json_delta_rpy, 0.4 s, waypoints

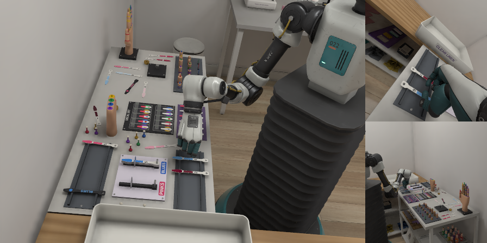R 454 -212 48, 1 0 -100, 73 69 1, 4, tips 18 33 107, 18 61 108, 7 44 74, -10 40 66, -21 39 59. Base. Camera 1142 291 854, -60 -49 -63, -69 71 11

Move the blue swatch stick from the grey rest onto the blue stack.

{"arm": {"position": {"x": -0.6, "y": -0.4, "z": -41.2}, "rotation": {"roll": -0.4, "pitch": 0.7, "yaw": 0.1}, "thumb": {"thumb_x": 0.0, "thumb_y": 0.1, "thumb_z": 0.0}, "index": {"index_x": -0.3, "index_y": -0.2, "index_z": -0.1}, "middle": {"middle_x": 0.0, "middle_y": 0.1, "middle_z": -0.6}, "ring": {"ring_x": -0.1, "ring_y": 0.0, "ring_z": -0.4}, "little": {"little_x": 0.2, "little_y": 0.0, "little_z": 0.1}}, "base": {"forward": -0.2, "left": 0.0, "turn_left": 0.0}}
